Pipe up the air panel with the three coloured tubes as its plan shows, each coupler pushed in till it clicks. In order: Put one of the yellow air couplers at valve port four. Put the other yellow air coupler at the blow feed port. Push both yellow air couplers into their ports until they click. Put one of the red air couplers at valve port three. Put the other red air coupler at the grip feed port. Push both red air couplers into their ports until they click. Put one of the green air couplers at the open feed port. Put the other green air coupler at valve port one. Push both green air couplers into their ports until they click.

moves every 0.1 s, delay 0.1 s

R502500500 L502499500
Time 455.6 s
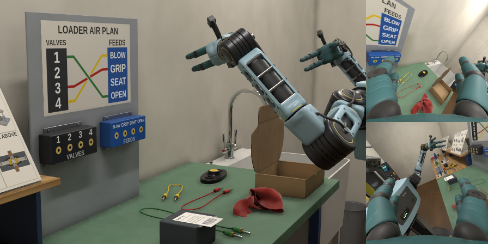C509 R619518730453510412422543546112t519434631i519566631m481566631r481434631e692568755 L518512626479507598587456522112t519566631i519434631m481434631r481566631e580563554

R502497500 L502497500
R502491500e500491500 L502491500e500491500
R502482499e500482500 L502482499e500482500
R502473499e499474500 L502473499e499474500
R502468499e498470500 L502467499e497471501
R502466500e498469500 L502466500e497469501
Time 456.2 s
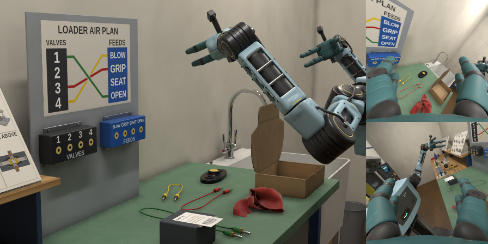C509 R619514730454510412422543546112t519434631i519566631m481566631r481434631e692563755 L518508626479507598587456522112t519566631i519434631m481434631r481566631e580558554

R502467500e498469500 L502466500e498469501
R502470500e500470500 L502469500e500469500
R502471500e500471500 L502470500e500470500
R502475500e502474500 L502474500e502473499
R502482500e502480499 L502481500e503479499
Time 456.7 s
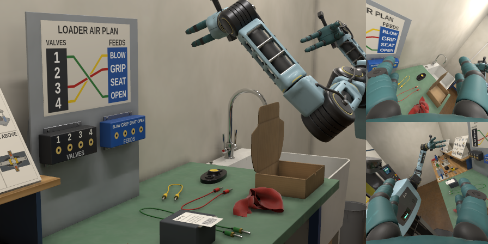C509 R619500730453510412422543546112t519434631i519566631m481566631r481434631e691551755 L518494626479507598587456522112t519566631i519434631m481434631r481566631e579546554

hold
hold
hold
hold
hold
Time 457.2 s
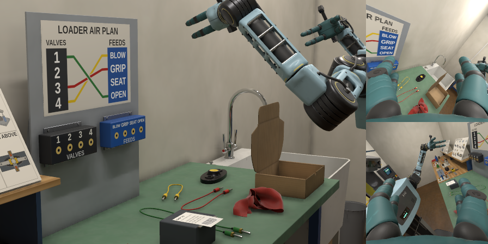C509 R619496731453510412422543546112t519434631i519566631m481566631r481434631e692546755 L518490626479507598587456522112t519566631i519434631m481434631r481566631e580540554

B505501498
B515502494
B527503490
R497501505 B538504487
B546504484
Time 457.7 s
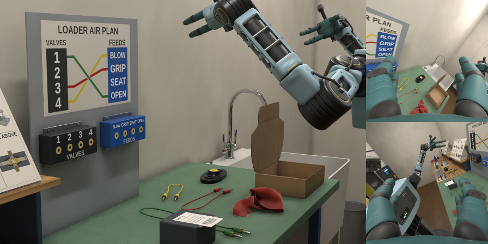C509 R618495734452510413423543547112t519434631i519566631m481566631r481434631e690546759 L515489630481506598588456520112t519566631i519434631m481434631r481566631e574540560

B550505481
B552505480
B551505481
B548504483
L505498497 B541504485
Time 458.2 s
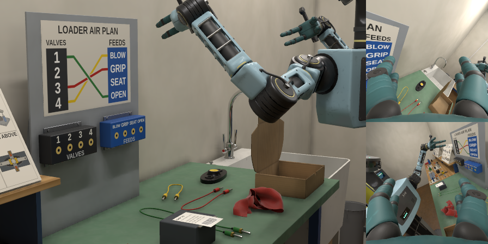C509 R604496759446510416426543552112t519434631i519566631m481566631r481434631e680546776 L495490663487507599589456514112t519566631i519434631m481434631r481566631e551540586

B533503488
B522502492
B510501496
hold
hold
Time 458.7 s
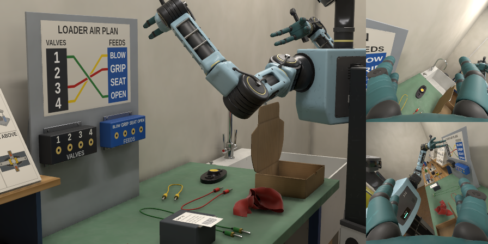C509 R598496773443510418429543555112t519434631i519566631m481566631r481434631e675546787 L485490682491507599589456511112t519566631i519434631m481434631r481566631e539541601

hold
hold
hold
hold
hold
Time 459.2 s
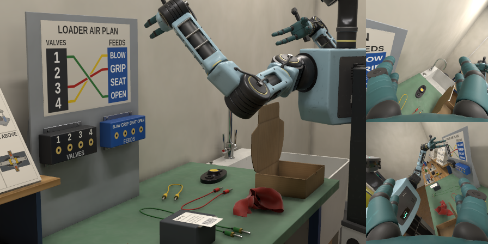C509 R599496772443510418429543555112t519434631i519566631m481566631r481434631e675546787 L486490680491507599589456511112t519566631i519434631m481434631r481566631e539540601

hold
hold
hold
hold
R501502502497501499500t500503500i500497500m500497500r500503500 L497508510500499496500t500497500i500504500m500504500r500496500
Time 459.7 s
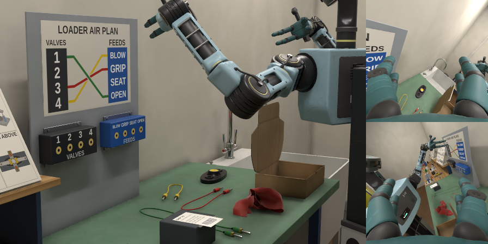C509 R599496771443510418428543555112t519434631i519566631m481566631r481434631e675546787 L486490680491507599589456511112t519566631i519434631m481434631r481566631e539540601

R502504503494503498500t500512500i500488500m500488500r500512500 L493517520499499491500t500488500i500512500m500512500r500488500
R503506505490505497500t500512500 L488528532499498486500t500488500i500512500m500512500r500488500
R503507507487506496500t500511500i500489500m500489500r500511500 L485537541499497482500t500489500i500511500m500511500r500489500
R501508509485507496500t500511499i500490499m500490499r500510499 L485543546500496479500t500489500i500511500m500511500r500489500
R500508509484507496500t500511500i500489500m500489500r500511500 L487547548500495478500t500489500i500511500m500511500r500489500
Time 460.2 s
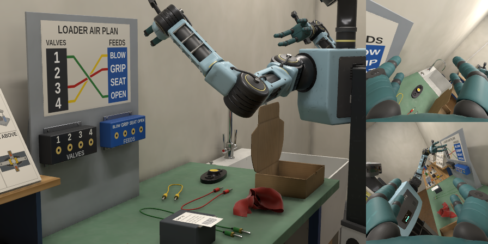C509 R599497773439504420432550554091t519447631i519554632m481554632r481446632e678549786 L482498689491509599582445513091t519553631i519446631m481446631r481554631e538539601

R500508509484508496500t500511500i500489500m500489500r500511500 L490548548501494477500t500489500i500511500m500511500r500489500
R500507509484508496500t500512500i500488500m500488500r500512500 L493548547502494477500t500489500i500511500m500511500r500489500
R500507510484508496500t500512500i500489500m500489500r500511500 L496547544504493476500t500489500i500511500m500511500r500489500
R499507511484507496500t500512500i500489500m500489500r500511500 L498545542505493477500t500488500i500511500m500511500r500489500
R499507511484507496500t500512500i500488500m500488500r500512500 L501542539506492477500t500488500i500512500m500512500r500488500
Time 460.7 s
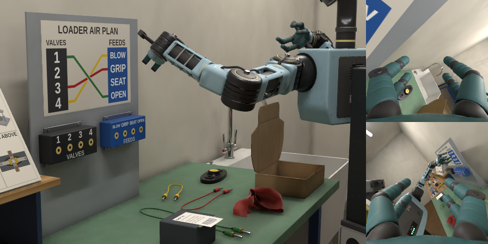C509 R598500777431490428442566547057t519465631i519538631m481538631r481462631e684555783 L477517709487511599559421516058t519536631i519462631m481462631r481538631e535536603

R498508511484507496500t500512500i500488500m500488500r500512500 L502539536507492477500t500487500i500512500m500512500r500488500
R498508511484508496500t500506500i500487500m500487500r500513500 L503535533508491478500t500494500i500513500m500513500r500487500
R498508511484508496500t500505500i500494500m500494500r500506500 L504530530508490478500t500495499i500506499m500506499r500494499
R498508512484508496500t500501500 L504526526509490479500t500498499
R498508512485508497500t500506499i500494498m500494498r500506498 L504524524509489479500t500494499i500506498m500506498r500494498
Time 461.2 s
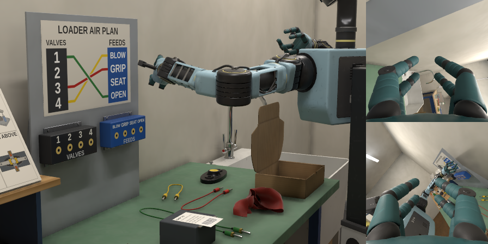C509 R596503783423479440450579536026t519479631i519522631m481522631r481478631e689560780 L477533724479506598529405513027t519521631i519478631m481478631r481522631e530535606

R498508513485508497500t500501500i500497500m500497500r500503500 L503521521509489479500t500501500i500501500m500501500r500499500
R498508513485508496500i500498500m500498500r500502500 L502519520509488480500t500496499i500507498m500507498r500493498
R498508513484508496500 L502517517509488480500t500501501i500499501m500499501r500501501
R497508512484508496500 L501515515509487480500t500496499i500505499m500505499r500495499
R498508512484508497500 L501513513509487481500t500502501i500498501m500498501r500502501
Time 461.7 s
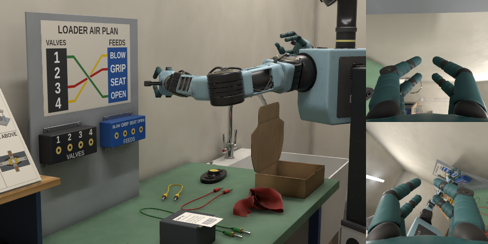C509 R595507789416471454458588523021t519482631i519519631m481519631r481481631e694563776 L477542733465502594498400502019t519517630i519483630m481483630r481517630e525536611

R498509512484508497500 L500513511509487481500
R498510512484508496500 L499512509509487481500
R498509512484508496500 L499512508508486481500
R498509512484508496500 L498511507508486482500
R498509511484508497500 L498510506508485482500
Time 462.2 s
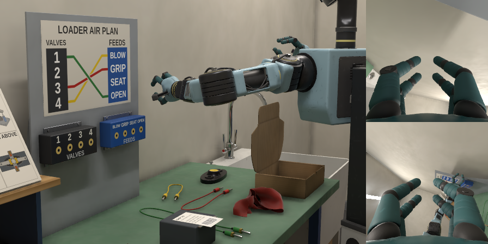C509 R593510794410467472464593506021t519481631i519519631m481519631r481481631e700565773 L476547738449503586472405486022t519519631i519481631m481481631r481519631e520536616

R498509511485508497500 L498510504508485482500
R498509510485508496500 L498510503507485482500
R498509510484508496500 L498510501507484482500
R499508508484508496500 L499509501507484482500
R499508508484508497500 L500509500507483482500
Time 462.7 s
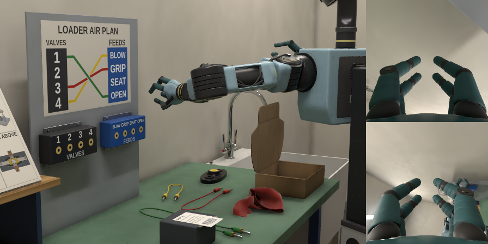C509 R592514800406468489469594489021t519481631i519519631m481519631r481481631e705563771 L474552740433509574453417469022t519519631i519481631m481481631r481519631e515533624

R499507507485508497500 L500509499507483483500
R499507507484507496500 L501510498507483483500
R499506506484507496500 L501510497507483484500
R499505505484507496500 L502509496507482484500
R499504504485507496500 L503509496507482484500
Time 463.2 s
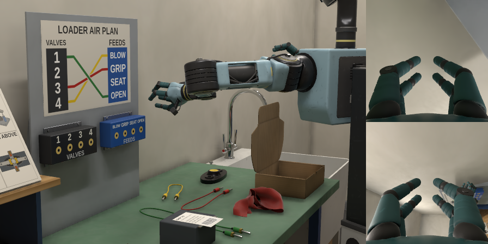C509 R590518803404472507471591471021t519481631i519519631m481519631r481481631e710557772 L474556739421521558445435449022t519519631i519481631m481481631r481519631e510530632

R500503503485507496500 L504509495507482484500
R501503503484507496500 L505509495507481485500
R501502503484508496500 L505510494507481486500
R502502504484508496500 L506510494508481486500
R503501504485508496500 L506511493508481487500
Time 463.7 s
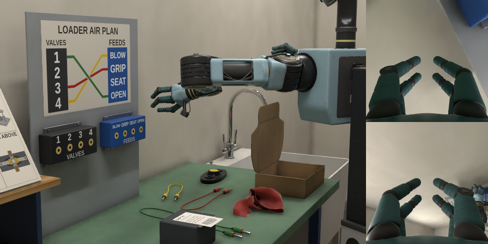C509 R589519805404480522472584454021t519481631i519519631m481519631r481481631e715543774 L475561737415534540448453429022t519519631i519481631m481481631r481519631e507527642

R503501504485508496500 L507511493508480487500
R503502504484507495500 L507511493508480488500e497492525
R503502503484507495500 L508512494508480488500
R503503503484507495500 L507513493509479489500
R503503503484507496500 L508514493509479489500
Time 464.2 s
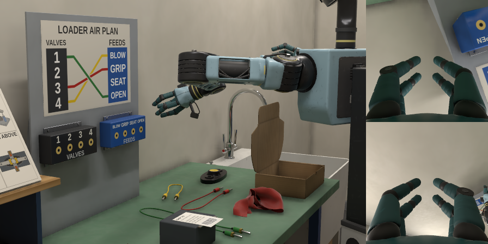C509 R590520808407491535470573439021t519481631i519519631m481519631r481481631e717532774 L477566734414546520463471412022t519519631i519481631m481481631r481519631e505525651

R503504503484507496500 L508516493508478490500
R503504503484508496500 L508517493508478490500
R504504503484508496500 L508519493508478491500
R504505503484508496500 L508520493508478491500
R504506502484508496500 L508521492508478492500
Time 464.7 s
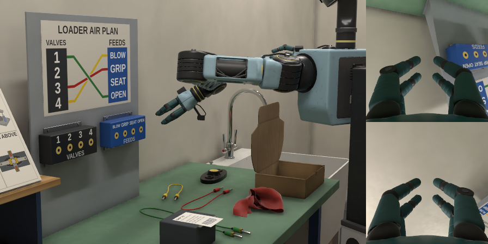C509 R591522810411505546466559427021t519481631i519519631m481519631r481481631e716527775 L480573731418558500490486402022t519519631i519481631m481481631r481519631e505525659

R504506502484508496500 L508522492508478492500
R505506501485508496500 L507523492507477493500
R505506501485508496500 L507524492507477494500
R505507501485508497500 L507525491506477494500
R505507501484508497500 L508526491506477495500e501507515
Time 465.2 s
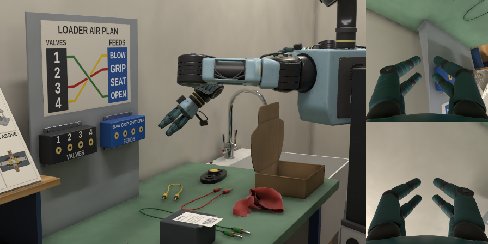C509 R593525811417521553460544420021t519481631i519519631m481519631r481481631e714525776 L483583728428567482521496402022t519519631i519481631m481481631r481519631e505528666

R505507500484509497500 L508526491506476495500
R506508500484509496500 L507526491505476495500
R506508499485509496500 L507527490505476496500
R506508498485509496500 L507527490505476496500
R506507497485509496500 L507527490504476497500
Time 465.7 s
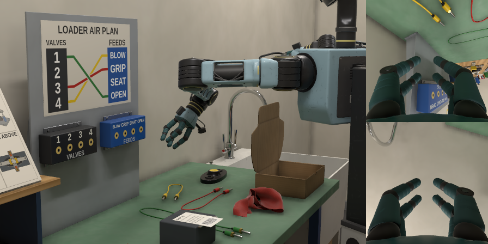C509 R595529812425537556451527417021t519481631i519519631m481519631r481481631e712523778 L486594724442574465552501415022t519519631i519481631m481481631r481519631e505531671

R506508496485510496500 L507526490504476497500
R507508495485510495500 L507526491503476497500
R508508495486510495500 L507526491503475497500
R508507494486510495500 L507526492503475497500
R508507493486510495500 L506526492503475498500
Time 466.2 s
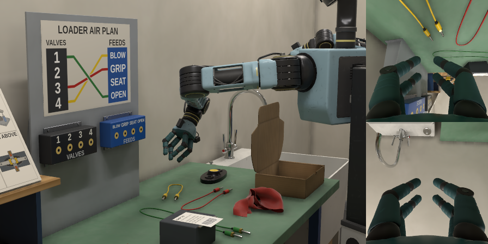C509 R598533811436553556441513420021t519481631i519519631m481519631r481481631e708521780 L489605720460578451578501438022t519519631i519481631m481481631r481519631e507537675

R508506492486511494500 L506525493503476498500
R508506492487511494500 L505524494503476498500e504509508
R508505492488511494500 L504522495503477499500
R508505492489510495500 L504519496503479499500
R507503493491508495500 L503515497503483499500
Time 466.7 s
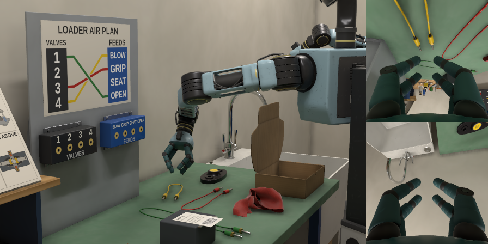C509 R601536808448567553430503428021t519481631i519519631m481519631r481481631e704518781 L491616718481581444595500469022t519519631i519481631m481481631r481519631e508542678

R506502494493506496500 L503511498502487499500
hold
L501503499501496500500
hold
hold
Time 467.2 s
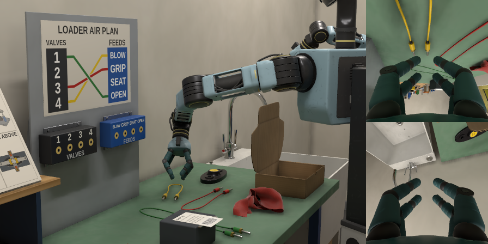C509 R603537806456574550425500434021t519481631i519519631m481519631r481481631e701517782 L492621717492582443599500486022t519519631i519481631m481481631r481519631e509545679

L501499499
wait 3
R502499498 L502499499
hold
hold
L501499498
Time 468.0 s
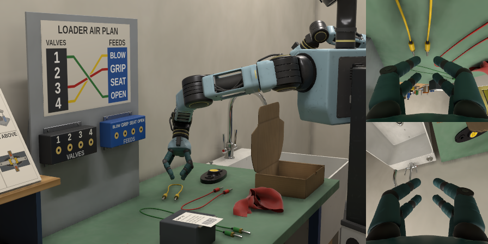C509 R603537806456574550425500434021t519481631i519519631m481519631r481481631e701517782 L493621717492582444599500487022t519519631i519481631m481481631r481519631e509545679

hold
R501500499
hold
L501502498
L500506496499500500500
L500513493497500500500
L500519490496500501500
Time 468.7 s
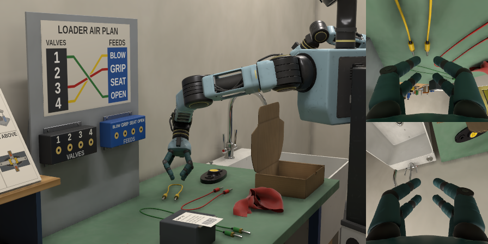C509 R603537806456574550425500434021t519481631i519519631m481519631r481481631e701517782 L492621717492582443599500487022t519519631i519481631m481481631r481519631e509545678

L500524489495500501500
L500526489495500501500
L500526490495500501500
L500525492
L501521494498500500500t500494500i500504500m500504500r500496500
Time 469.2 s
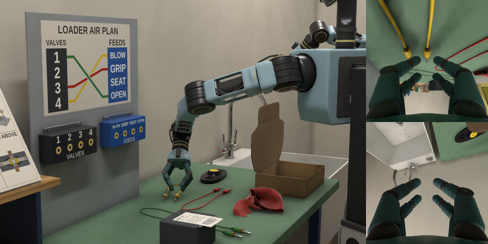C509 R603537806456574550425500434021t519481631i519519631m481519631r481481631e701517782 L492631713492578438599500487022t519519631i519481631m481481631r481519631e512550682

L500517496
L501512497t500494500i500504500m500504500r500496500
Lt501494500i500504500m500504500r500496500
Lt501494500m500504500r500496500
Lt501494500i500505500m500504500r500496500
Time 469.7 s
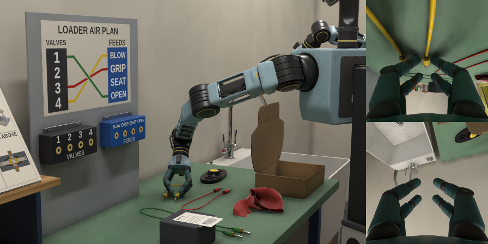C509 R605537806456574550425500434021t519481631i519519631m481519631r481481631e701517782 L492635712491577436599501487017t518514631i519481631m481485631r481515631e514553684

Lt501494499m500504500r500496500
Lt501494499m500504500r500496500
Lt501494499i500500501m500504500r500496500
Lt501499500i500499500m500504500r500496500
Lm500504500r500496500
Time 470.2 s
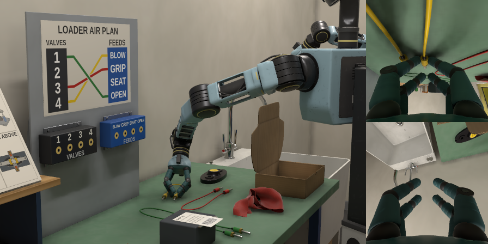C509 R605537806456574550425500434021t519481631i519519631m481519631r481481631e701517782 L492635712491577437599501487011t517508631i519481631m481491631r481509631e514553684

Lt501495498i500507498m500506497r500494497
Lt501486493i500521492m500519489r500481489
Lt502478488i500533484m500530479r500470479
Lt502478486i500535481m500531477r500469477
L501508498
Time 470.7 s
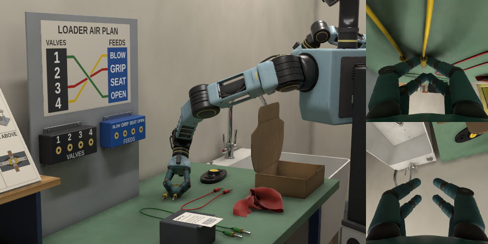C509 R604537806456574550425500434021t519481631i519519631m481519631r481481631e701517782 L492635711491577437599502487007t517505630i519482629m481495630r481505630e514553684

L501502499500500499500
L502495498
L506489491500501499500
L511483483500503500500
L511479473500509500500t500481489i500532484m500528480r500472480e485480469
